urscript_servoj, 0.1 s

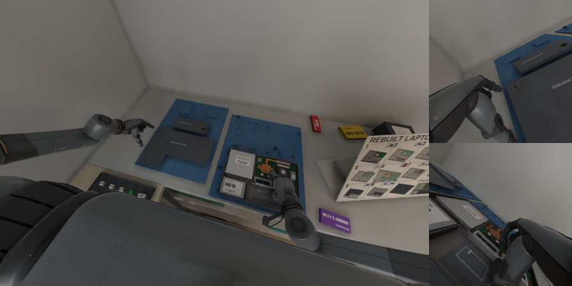R joints 28 77 -102 127 -54 -63 124, 364 -168 34, 41 7 -91, 90 15 41, 20, tips 18 20 108, 26 70 109, 6 44 75, -13 40 67. L joints -18 93 -28 93 -38 10 138, 448 480 46, 3 -18 -98, -99 -10 -2, 71, tips 17 13 122, 29 -104 124, 6 -44 75, -13 -40 67. Torso joints 719. Base. Head 15 57. Camera 116 19 641, 53 15 -84, 27 -96 0
servoj([0.4954, 1.3365, -1.7748, 2.2143, -0.9360, -1.1003, 2.1624]) # right
rq_move(202) # right
set_thumb([0.018, 0.020, 0.108]) # right
set_index([0.026, 0.070, 0.109]) # right
set_middle([0.006, 0.044, 0.075]) # right
set_ring([-0.013, 0.040, 0.067]) # right
servoj([-0.3093, 1.6209, -0.4929, 1.6220, -0.6615, 0.1662, 2.4147]) # left
rq_move(68) # left
set_thumb([0.017, 0.013, 0.122]) # left
set_index([0.029, -0.104, 0.124]) # left
set_middle([0.006, -0.044, 0.075]) # left
set_ring([-0.013, -0.040, 0.067]) # left
set_torso([0.719])
set_base([0.000, 0.000, 0.0000])
set_head([0.2697, 0.9899])

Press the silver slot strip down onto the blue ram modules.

servoj([0.4962, 1.3280, -1.7710, 2.1991, -0.9412, -1.1008, 2.1690]) # right
rq_move(212) # right
set_thumb([0.017, 0.025, 0.107]) # right
servoj([-0.2968, 1.6215, -0.5047, 1.6194, -0.6645, 0.1671, 2.4198]) # left
set_index([0.029, -0.106, 0.124]) # left
set_head([0.2724, 0.9899])
